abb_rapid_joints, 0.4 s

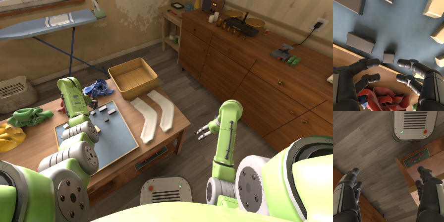R joints 18 -39 64 90 65 -154 -43, 359 -285 71, 0 0 -100, 0 100 0, 126, tips 18 -74 147, 18 74 147, -18 74 147, -18 -74 147. L joints 26 44 0 55 139 113 84, 606 477 36, 7 11 -99, -84 54 0, 34, tips 18 25 131, 18 -25 130, -18 -25 130, -18 25 131. Torso joints 688. Base. Camera 104 -4 742, 55 -4 -84, -8 -100 0
T_ROB_R: MoveAbsJ [17.5,-38.9,64.1,89.7,64.9,-153.6,-42.7], vmax, fine, tool0;
T_ROB_R: g_MoveTo 126.1;
T_ROB_R: Set_thumb [18.4,-73.8,146.7];
T_ROB_R: Set_index [18.4,73.6,146.7];
T_ROB_R: Set_middle [-18.4,73.7,146.7];
T_ROB_R: Set_ring [-18.4,-73.7,146.7];
T_ROB_L: MoveAbsJ [26.4,43.8,-0.1,54.9,139.1,112.7,83.8], vmax, fine, tool0;
T_ROB_L: g_MoveTo 33.5;
T_ROB_L: Set_thumb [18.4,24.8,130.6];
T_ROB_L: Set_index [18.4,-24.7,130.3];
T_ROB_L: Set_middle [-18.4,-25.1,130.4];
T_ROB_L: Set_ring [-18.4,24.8,130.7];
Set_torso [688.5];
Set_base [0.0,0.0,0.0];

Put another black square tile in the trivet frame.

T_ROB_R: MoveAbsJ [17.5,-38.8,64.1,89.7,64.9,-153.6,-42.6], vmax, fine, tool0;
T_ROB_L: MoveAbsJ [26.4,43.2,-0.1,55.5,139.9,111.3,83.5], vmax, fine, tool0;
T_ROB_L: g_MoveTo 33.7;
T_ROB_L: Set_thumb [18.4,24.5,130.9];
T_ROB_L: Set_index [18.4,-24.4,130.1];
T_ROB_L: Set_middle [-18.4,-24.6,130.3];
T_ROB_L: Set_ring [-18.4,24.5,130.6];
Set_base [-0.1,0.0,0.0];
